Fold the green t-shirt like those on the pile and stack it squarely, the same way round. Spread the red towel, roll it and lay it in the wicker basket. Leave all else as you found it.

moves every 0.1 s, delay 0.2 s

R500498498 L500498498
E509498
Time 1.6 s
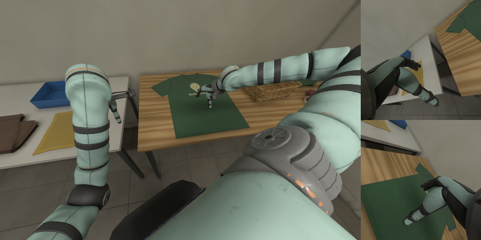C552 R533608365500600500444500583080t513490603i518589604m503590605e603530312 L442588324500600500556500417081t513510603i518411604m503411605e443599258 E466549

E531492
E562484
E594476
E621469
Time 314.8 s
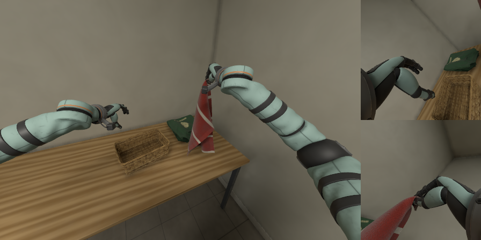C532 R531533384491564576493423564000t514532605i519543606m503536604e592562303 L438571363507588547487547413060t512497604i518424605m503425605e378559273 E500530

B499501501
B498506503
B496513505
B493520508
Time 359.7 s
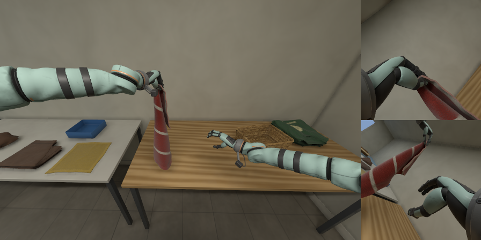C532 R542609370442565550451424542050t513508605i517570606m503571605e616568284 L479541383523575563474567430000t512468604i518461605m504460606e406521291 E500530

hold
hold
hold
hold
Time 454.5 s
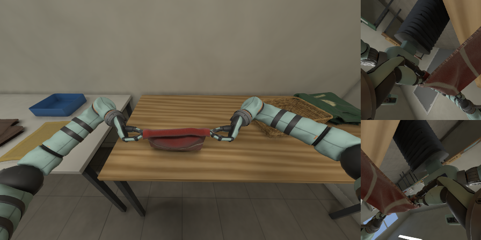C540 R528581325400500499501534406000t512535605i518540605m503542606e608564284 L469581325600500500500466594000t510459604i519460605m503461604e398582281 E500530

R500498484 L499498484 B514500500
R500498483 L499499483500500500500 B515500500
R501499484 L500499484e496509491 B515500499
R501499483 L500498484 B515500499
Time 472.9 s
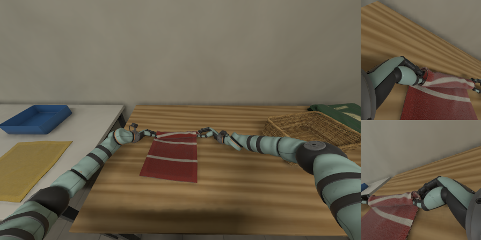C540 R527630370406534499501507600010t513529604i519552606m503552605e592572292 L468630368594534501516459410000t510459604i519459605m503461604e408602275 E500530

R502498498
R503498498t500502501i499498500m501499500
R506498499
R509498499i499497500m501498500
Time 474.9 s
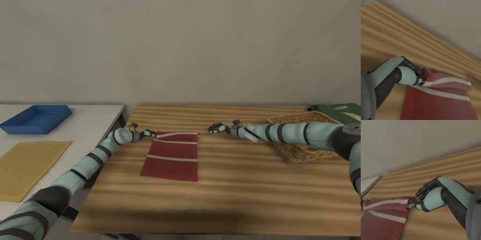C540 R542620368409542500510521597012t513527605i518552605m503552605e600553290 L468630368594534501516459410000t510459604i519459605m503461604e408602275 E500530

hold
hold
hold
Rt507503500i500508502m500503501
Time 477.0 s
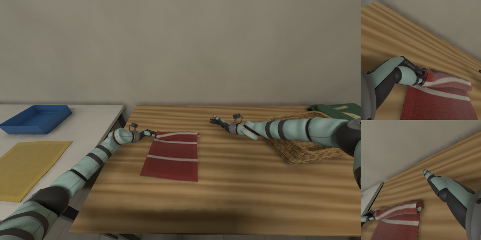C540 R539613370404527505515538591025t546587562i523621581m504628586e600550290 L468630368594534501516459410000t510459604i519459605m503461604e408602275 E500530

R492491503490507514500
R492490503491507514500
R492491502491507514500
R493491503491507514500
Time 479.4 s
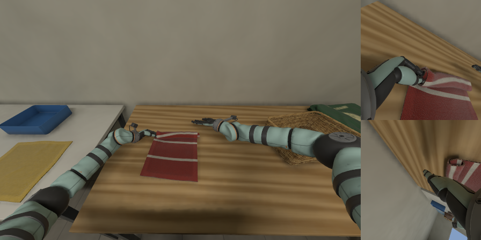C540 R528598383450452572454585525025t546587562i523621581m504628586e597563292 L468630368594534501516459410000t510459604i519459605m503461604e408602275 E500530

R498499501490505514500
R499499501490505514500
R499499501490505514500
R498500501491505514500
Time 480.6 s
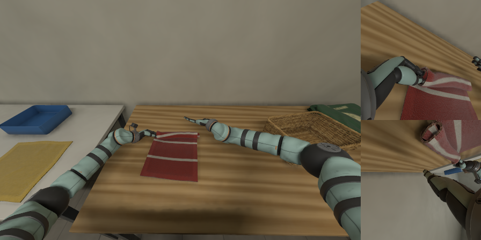C540 R527602388497474597412546510025t546587562i523621581m504628586e594573291 L468631368594534501516459410000t510459604i519459605m503461604e408602275 E500530

R498503499491505514500
R498504498491505514500
R498504498491505515500
R497504498491505515500
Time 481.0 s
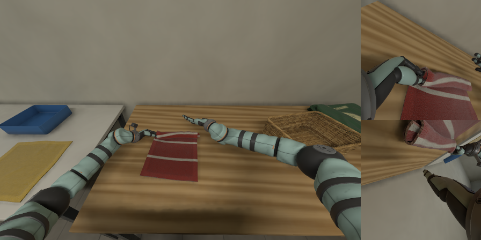C540 R527604388509489599404527512025t546587562i523621581m504628586e592575291 L468630368594534501516459410000t510459604i519459605m503461604e409602275 E500530

R497504498491506514500
R497505498492506514500
R498505498492505515500
R498506497491505515500e494506500
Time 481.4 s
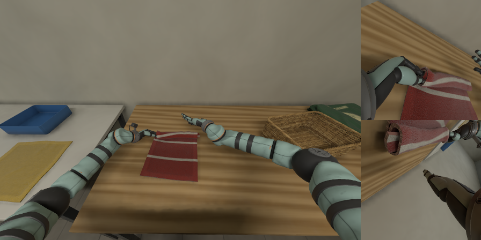C540 R526608388518506598402507518025t546587562i523621581m504628586e591578291 L468630368594534501516459410000t510459604i519459605m503461604e409602275 E500530

R497506497491506515500e494505501
R496505497492506514500
R497506496492506514500
R496505496492506515500
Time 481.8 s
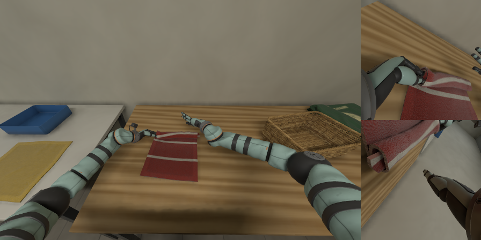C540 R525612387523524594404487527025t546587562i523621581m504628586e589581291 L468630368594534501516459410000t510459604i519459605m503461604e409602275 E500530

R496506496491506515500
R497506496491506514500
R496506496492506514500
R496507495492506515500
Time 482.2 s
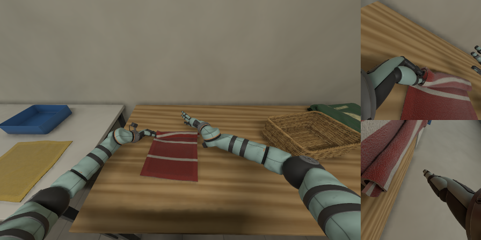C540 R523615385524542587412471538025t546587562i523621581m504628586e587585290 L468630368594534501516459410000t510459604i519459605m503461604e409602275 E500530

R496507495492506515500
R495507495492507514500
R495506495492507514500e492507499
R495506494492507514500e492506498
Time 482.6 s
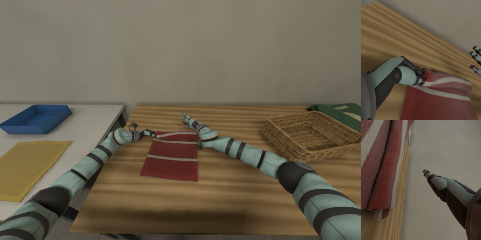C540 R521620383521558579425458551025t546587562i523621581m504628586e585590288 L468630368594534501516459410000t510459604i519459605m503461604e409602275 E500530

R496507494492507514500e492509497
R495507494492507514500e491510497
R495507493492508514500e491510497
R494506493492508514500
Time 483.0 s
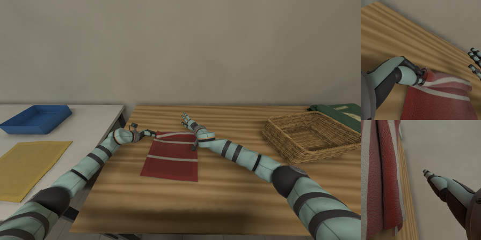C540 R519624381515572568441451564025t546587562i523621581m504628586e582594287 L468630368594534501516459410000t510459604i519459605m503461604e409602275 E500530

R495506494492508514500
R495507493492508514500
R494506493492508514500
R493507492492508513500
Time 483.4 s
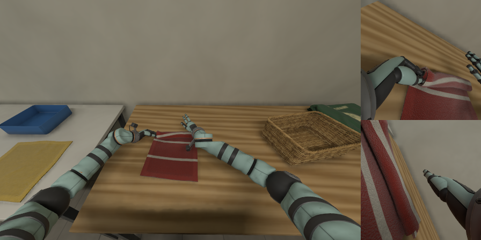C540 R516628378506582557461449577025t546587562i523621581m504628586e578598285 L468630368594534501516459410000t510459604i519459605m503461604e409602275 E500530

R493508491492508513500
R495510492492509513500
R495512493493508512500
R497515495495505508500
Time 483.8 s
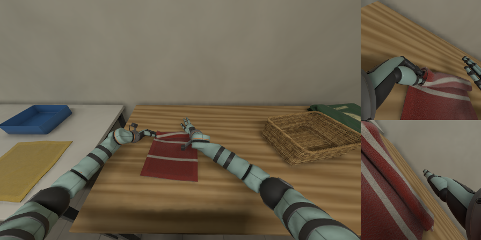C540 R513633375494589546482454587025t546587562i523621581m504628586e574603283 L468630368594534501516459410000t510459604i519459605m503461604e409602275 E500530

R499518498
R500517499
R501513499
R501507499
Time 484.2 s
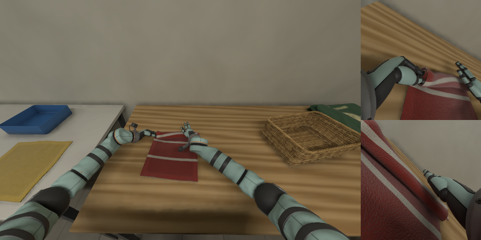C540 R511641374489591541492458590025t546587562i523621581m504628586e570607280 L468630368594534501516459410000t510459604i519459605m503461604e409602275 E500530

hold
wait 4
R501497499
hold
R501498499
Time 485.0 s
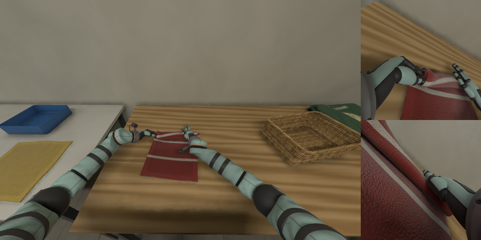C540 R511644374489590541491458590025t546587562i523621581m504628586e569608280 L468630368594534501516459410000t510459604i519459605m503461604e409602275 E500530

hold
hold
R500500499
R500502499
hold
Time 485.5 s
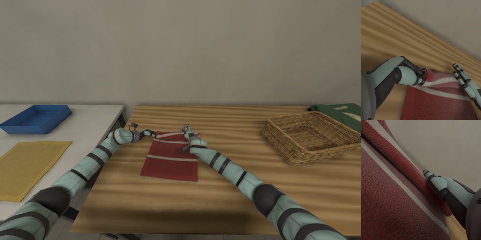C540 R511644374489590541491458590025t546587562i523621581m504628586e569608280 L468630368594534501516459410000t510459604i519459605m503461604e409602275 E500530

hold
hold
R501498497e502498502
R501498495e503499501
R500498493
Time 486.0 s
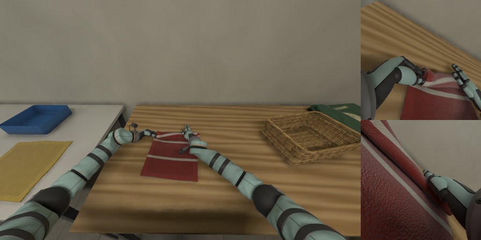C540 R511644374489590541491458590025t546587562i523621581m504628586e569608280 L468630368594534501516459410000t510459604i519459605m503461604e409602275 E500530

R500497492
R500497491
R500498491
R500498491
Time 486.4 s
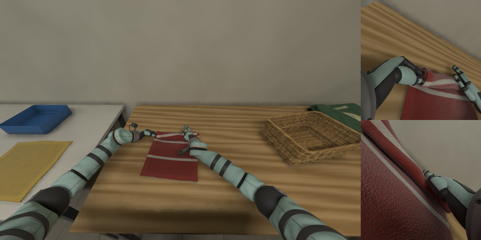C540 R511644371489590541491458590025t546587562i523621581m504628586e571609278 L468630368594534501516459410000t510459604i519459605m503461604e409602275 E500530

R500498491
R500498491
R500498491
R500497491
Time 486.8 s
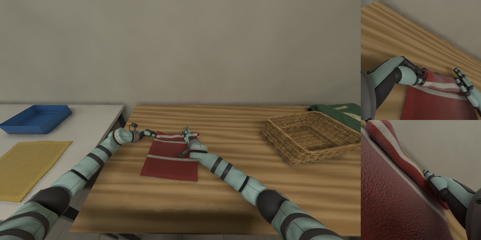C540 R511644368489590541491458590025t546587562i523621581m504628586e572611276 L468630368594534501516459410000t510459604i519459605m503461604e409602275 E500530

R500498491
R500498491
R500498492
R500498493
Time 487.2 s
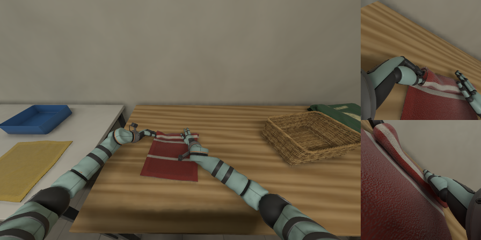C540 R511644364489590541492458590025t546587562i523621581m504629586e573613274 L468630368594534501516459410000t510459604i519459605m503461604e409602275 E500530

R500498494
hold
hold
hold
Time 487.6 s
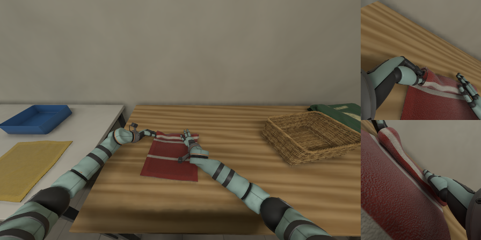C540 R511643361489590541491458590025t546587562i523621581m504629586e574614272 L468630368594534501516459410000t510459604i519459605m503461604e409602275 E500530

Lt507472483i496521488m501508495
Lt504488493i498509495m500500498
Lt503507500i499494500m500491501
Lt502514501i500488501m500491501
Lt503517502i499487501m500488502
Lt504519503i498487501m500489501
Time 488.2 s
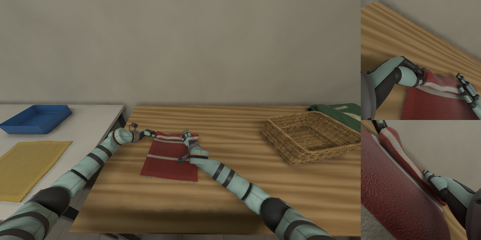C540 R511643361489590541491458590025t546587562i523621581m504629586e574614272 L468630368594534501516459410000t510459602i519458604m503457604e409602275 E500530

Lt504517503i498492500m500489502
Lt503516502i499494500m500489502
Lt502513501m500491502
L499498499t500497500i501501500m500498501
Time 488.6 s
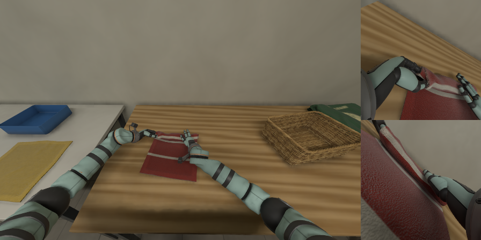C540 R511643361489590541491458590025t546587562i523621581m504629586e574614272 L468630368594534501516459410013t514473604i517445605m503449604e409602275 E500530

L496498499t500483496i501510498m500504500
L493498499t502472489i500518494m500508497
L491498498t503471485i499520492m500509496
L489497498t502482491i499513495m500506498
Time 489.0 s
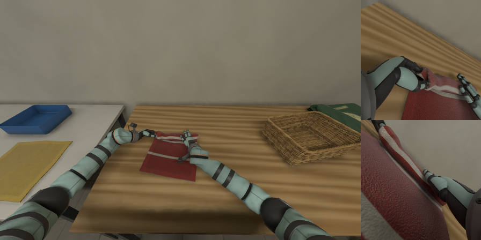C540 R511643361489590541491458590025t546587562i523621581m504629586e574614272 L467630368594534501516459410004t514466602i518449604m504450604e409602275 E500530

L488496498500500501500t502489496i500509497m500502500
L488496498t502494498i501507498
L489495498499500501500t501497500i501505499m500501501
L489493498497499502500t500500501i500504499
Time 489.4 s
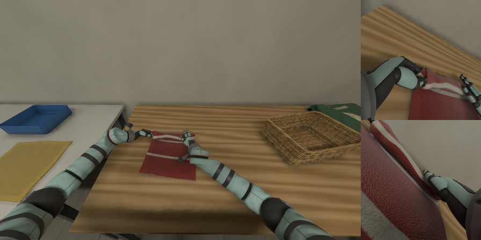C540 R511643361489590541491458590025t547587562i523621581m504629586e574614272 L462630368594535501516459410000t513461601i517450604m503453603e406601274 E500530

L491490498496499503500t500502501i500503499m501500500
L494488498496499503500t500502501i500502500
L495486498497499503500t500502501
L496485499498499503500t500502501i500501500m500500501
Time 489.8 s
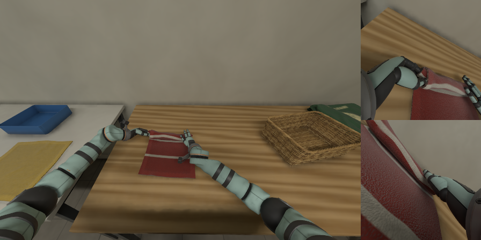C540 R511643361489590541491458590025t547587562i523621581m504629586e574614272 L457627367593537501519455412000t513463603i517450605m504453604e403598274 E500530

L496486498497499502500t500502501i500499500
L496486498497499502500
L497486498498499502500
L498486498498499502500t500501500
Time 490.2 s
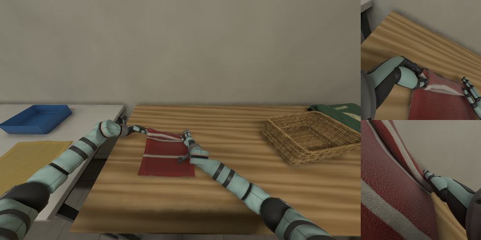C540 R511643361489590541491458590025t547587562i523621581m504629586e574614272 L455622367591541500522452415002t513466604i518450605m504452605e399594275 E500530

L498486498i500501500
L498487498498500501500
L498490499
L500493499499499501500
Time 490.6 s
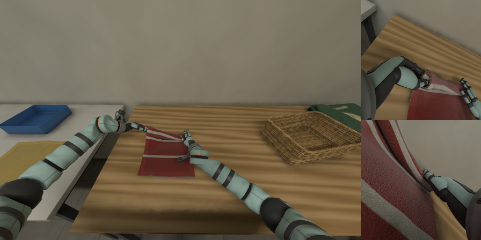C540 R511643361489590541491458590025t547587562i523621581m504629586e574614272 L454617367590543500524450417003t513467604i518450605m504452605e397590275 E500530

hold
L500497498
hold
L501498499
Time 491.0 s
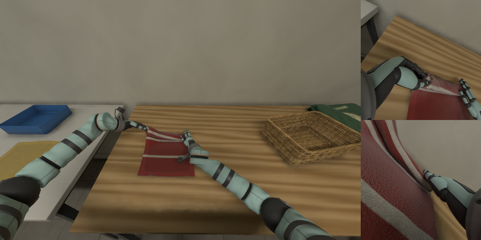C540 R511643361489590541491458590025t547587562i523621581m504629586e574614272 L453615367590544501525449418003t513467604i518450605m504452605e396588276 E500530

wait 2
Lt502500500i500497501
Lt518496499i501485502m499491503
Lt534480489i503456496m499469505
Lt538466477i504445485m499442497
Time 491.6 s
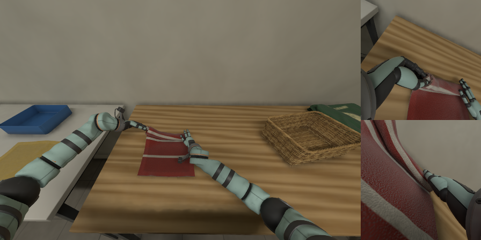C540 R511643361489590541491458590025t547587562i523621581m504629586e574614272 L453615367590544501525449418005t514467604i518448606m504452605e396588276 E500530

Lt523458466i504450476m501437483
Lt499461467i502471480m501455479
Lt492477480m501478485
Li500494494m500491492
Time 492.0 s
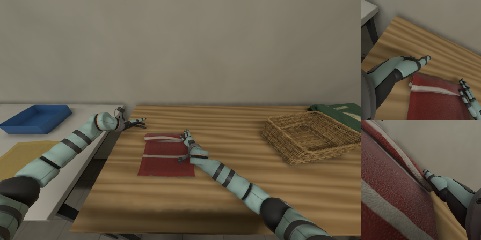C540 R511643361489590541491458590025t547587562i523621581m504629586e574614272 L453615367590544501525449418029t558430577i522389590m503389600e396588276 E500530

Lt495497498m500494494
hold
L502497499500499499500t498499499
L506496500498497496500
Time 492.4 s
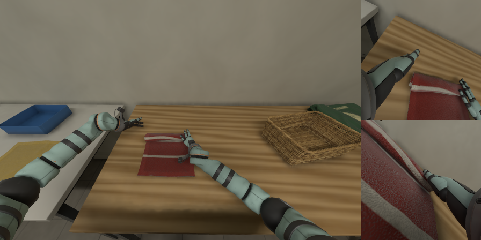C540 R511643361489590541491458590025t547587562i523621581m504629586e574614272 L453615367590544501525449418025t548414563i522380581m504373588e396588276 E500530

L510494501495495491500
L513492502493492487500e505500504
L516490503491489484500e503497504
L518488504488487480500e504497505
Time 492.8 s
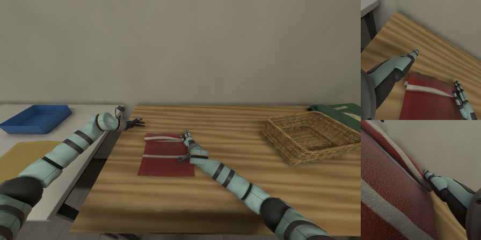C540 R511643361489590541491458590025t547587562i523621581m504629586e574614272 L456613368594535504525443422025t547413562i522379581m504372586e397589276 E500530

L520487505485486476500e505498506
L520486506482484473500e506497507
L520486507478482470500e506497506
L519486508475481467500e507497507
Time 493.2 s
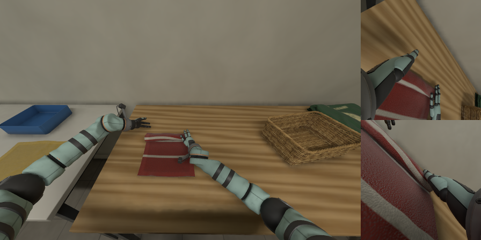C540 R511643361489590541491458590025t547587562i523621581m504629586e574614272 L464607371598506520517421441025t547413562i522379581m504372586e398587278 E500530

L517488508471480465500e507497507
L514491508468479463500e506496507
L512495508465479461500e507496507
L510499508463479459500e507496507
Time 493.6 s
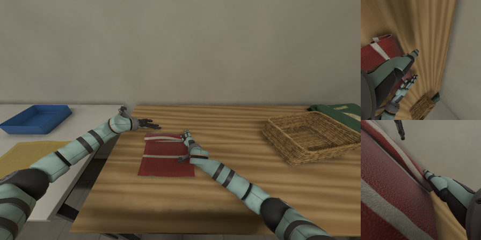C540 R511643361489590541491458590025t547587562i523621581m504629586e574614272 L472601376581473553482404478025t547413562i522379581m504372586e400586280 E500530

L508503507461478458500e507496507
L506508506459478457500e507496507
L504512504459478456500
L503515502459478456500
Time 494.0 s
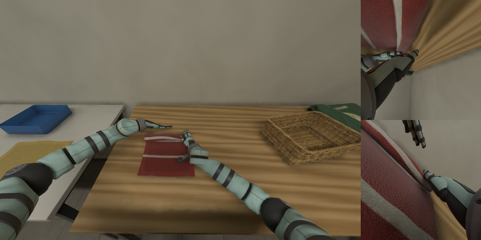C540 R511643361489590541491458590025t547587562i523621581m504629586e574614272 L474603381538477590427432513025t547413562i522379581m504372586e402584283 E500530

L502517500460478457500
L501518499462477458500e507494506
L499520497464476460500e507494506
L498519496467476462500e507495506
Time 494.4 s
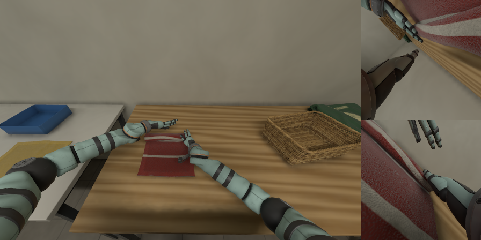C540 R511643361489590541491458590025t547587562i523621581m504629586e574614272 L474612383503524597400501503025t547413562i522379581m504372586e404581285 E500530

L497519495470476464500e506495505
L497517495474476466500e506495505
L496516495477477469500e506496505
L495514495480479473500e505496504
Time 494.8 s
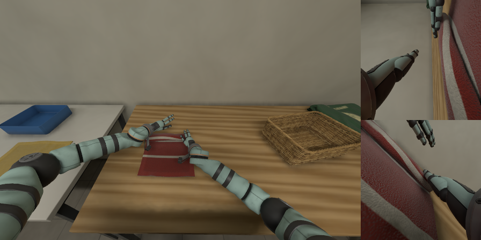C540 R511643361489590541491458590025t547587562i523621581m504629586e574614272 L472623381498568574422545456025t547413562i522379581m504372586e406579288 E500530

L495512495483480477500e505496504
L495510495487482481500e505497504
L495508496490485484500e504497503
L496505497492488488500e503498502
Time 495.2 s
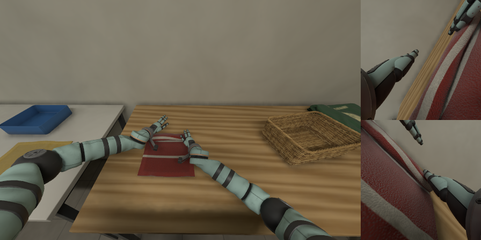C540 R511643361489590541491458590025t547587562i523621581m504629586e574614272 L470630378509585552462551423025t547413562i522379581m504372586e408577289 E500530

L497503497495491492500e503499502
L498502497497495495500
hold
hold
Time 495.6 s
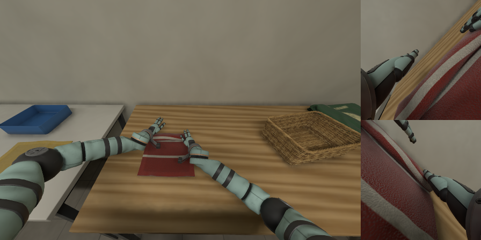C540 R511643361489590541491458590025t547587562i523621581m504629586e574614272 L468633377515588545485547413025t547413562i522379581m504372586e409576290 E500530

Re501497503
R500498499e508488511
R499498499e514476521
Re516468526
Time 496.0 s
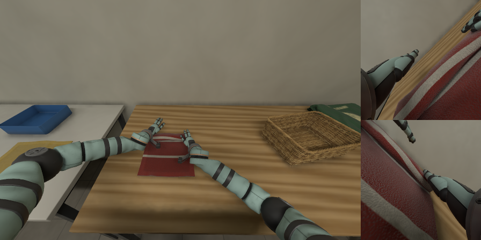C540 R510643361489590541491458590025t547587562i523621581m504628586e574614272 L468634377516588545486547413025t547413562i522379581m504372586e408576290 E500530

R501499499e513465526
Re508463526
Re503462525
Re499462523
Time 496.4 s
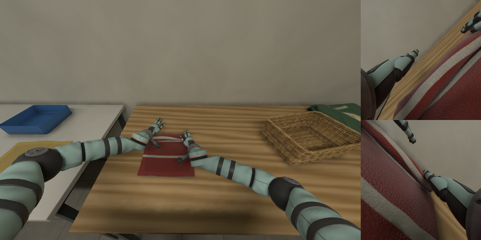C540 R510643361489590542492457590025t547587562i523621581m504629586e580602282 L468634377516588545485547413025t547413562i522379581m504372586e408576290 E500530

Re494461521
Re489461520
R501498499500500500500e490471514
Re494487506
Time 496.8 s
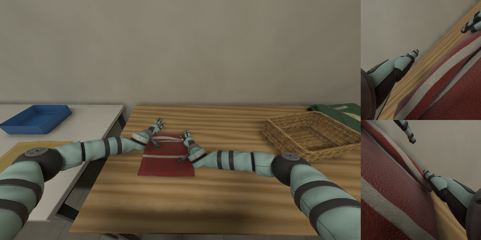C540 R510643361488590542492457590025t546587562i523621581m504629586e580585292 L468634377516588545485547413025t547413562i522379581m504372586e408576290 E500530

hold
hold
hold
R500496499
R500493499 L500500499
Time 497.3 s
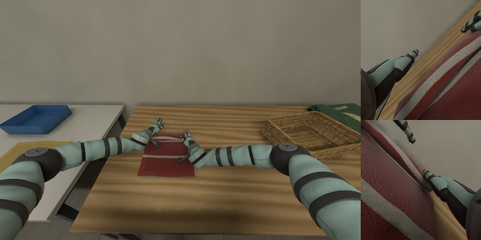C540 R510643361488590542492457590025t547587562i523621581m504629586e578578296 L468634377516588545485547413025t547413562i522379581m504372586e408576290 E500530

R500488500 L501503498
R500485501 L501506497
R498489504501499500500 L500507498500499500500
R495495508501497500500 L500506499
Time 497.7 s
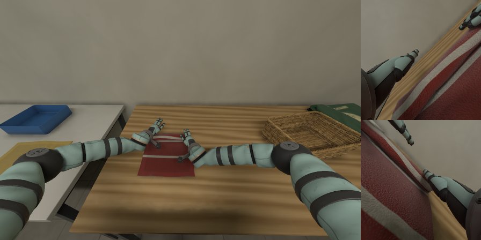C540 R510641361489590542491457590025t546587562i523621581m504629586e579576296 L469635377516588545485547413025t547413562i522379581m504372586e409577290 E500530

R493499512501497501500 L500504499
R493499513502497501500 L500502499
R493499512e486499503 L500502499
R492499512501498500500 L501502498
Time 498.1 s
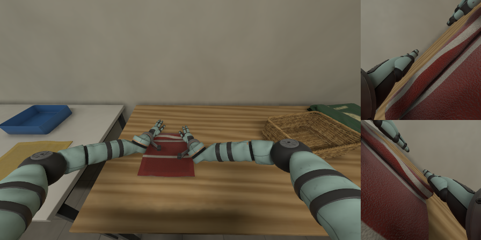C540 R508639365487590542489456589025t547587562i523621581m504629586e577575297 L468638377515588545486547413025t547413562i522379581m504372586e410580289 E500530

R492500512501497500500 L500502498
R492501512502497500500 L500502499
R493502511 L501504499
R493505510 L500506499
